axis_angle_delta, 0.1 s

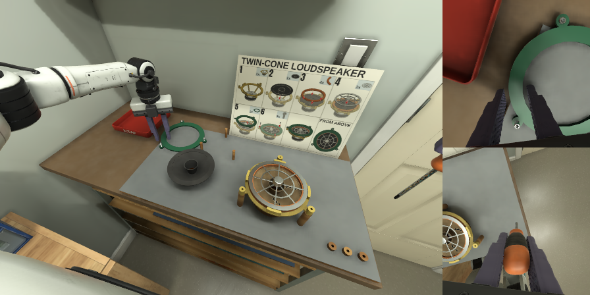R 416 -286 292, 0 0 -100, -48 -88 0, 29. L 583 381 26, 0 0 -100, 44 -90 0, 34. Base. Head 15 45. Camera 149 21 476, 68 18 -71, 26 -97 0

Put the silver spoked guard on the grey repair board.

right position: 0.0 0.0 0.0; gripper: 1.9
left position: -0.1 -0.4 0.9; rotation: -0.82 0.52 0.23 0.1
base: 0.0 0.0 0.0
